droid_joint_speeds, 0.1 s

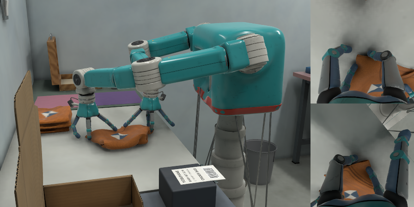R joints 81 16 -82 101 74 -83 7, 336 31 15, 3 2 -100, -8 100 2, 30, tips 0 -22 123, 92 0 112, 0 22 123, -96 0 109. L joints 81 19 -75 52 -96 81 -37, 565 80 14, -2 0 -100, 8 -100 0, 36, tips 0 25 123, 40 0 123, 0 -25 123, -96 0 108. Torso joints 385. Base. Camera 442 1283 484, -10 -95 -28, -99 10 0

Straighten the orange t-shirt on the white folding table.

[0.00, -0.02, 0.00, -0.05, 0.01, 0.01, -0.03, 0.82, 0.000, 0.000, 0.000, 0.000, 0.000, 0.000, 0.000, 0.000, 0.000, 0.000, 0.000, 0.000, -0.01, 0.04, 0.00, 0.09, -0.01, 0.00, 0.05, 0.71, 0.000, 0.000, 0.000, 0.000, 0.000, 0.000, 0.000, 0.000, 0.000, 0.000, 0.000, 0.000, 0.000, 0.000, 0.000, 0.00]
